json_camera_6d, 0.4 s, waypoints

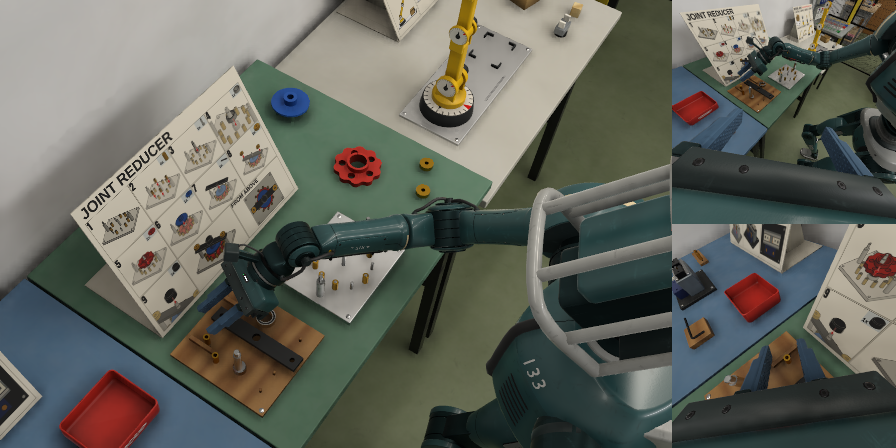R -218 161 1435, -74 61 28, -43 -75 50, 36. L -38 345 1030, 5 -40 91, 99 13 0, 110. Base. Camera 1363, 4 -57 -82
{"right": {"position": [-0.218, 0.161, 1.435], "rotation": [-0.513, -0.250, -0.821, -0.434, -0.750, 0.499], "gripper": 0.036}, "left": {"position": [-0.038, 0.345, 1.030], "rotation": [0.123, -0.906, -0.405, 0.991, 0.133, 0.003], "gripper": 0.110}, "base": [0.000, 0.000, 0.000]}

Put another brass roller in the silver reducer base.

{"right": {"position": [-0.230, 0.180, 1.444], "rotation": [-0.509, -0.256, -0.821, -0.434, -0.747, 0.503], "gripper": 0.036}, "left": {"position": [-0.038, 0.345, 1.030], "rotation": [0.122, -0.906, -0.405, 0.991, 0.133, 0.003], "gripper": 0.110}, "base": [0.000, 0.000, 0.000]}
